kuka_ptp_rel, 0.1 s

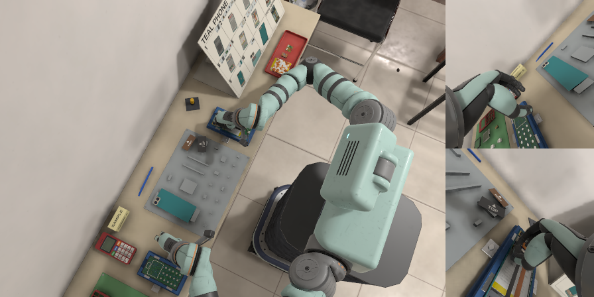R joints 55 45 -47 122 66 -114 107, 504 -121 13, 5 1 -100, 100 -1 5, 0, tips 15 31 90, 16 41 91, 6 37 59. L joints 67 99 -52 131 89 -72 80, 469 309 119, 0 0 -100, -100 0 0, 30, tips 12 -18 104, 20 -61 105, 5 -61 105. Torso joints 196. Base. Camera 307 298 1257, 13 -26 -96, -91 -42 0

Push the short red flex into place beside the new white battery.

R: PTP_REL {A1 0.36, A2 0.08, A3 0.21, A4 -0.12, A5 1.10, A6 -0.25, A7 -0.17}
R: GRIP(3.3)
R: SET_thumb({thumb_x -0.1, thumb_y -4.8, thumb_z 1.0})
R: SET_index({index_x -1.0, index_y 7.0, index_z 0.9})
L: GRIP(30.6)
